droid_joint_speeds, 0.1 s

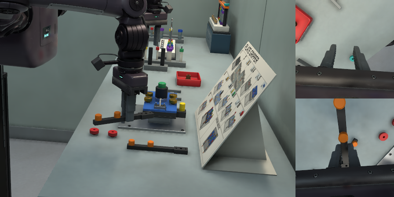R joints 129 58 -129 102 -82 18 -89, 471 -340 114, 0 0 -100, -61 79 0, 13. L joints 145 54 -133 110 -84 28 88, 441 303 182, 0 0 -100, -74 -67 0, 36. Torso joints 677. Base. Camera 652 -1411 525, -12 94 -32, 99 14 6

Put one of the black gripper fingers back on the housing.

[0.11, -0.51, 0.07, 0.27, 0.21, 0.27, 1.03, 1.00, -0.02, 0.01, -0.01, 0.02, 0.02, -0.03, 0.01, 0.67, 0.013, 0.000, 0.000, 0.00]
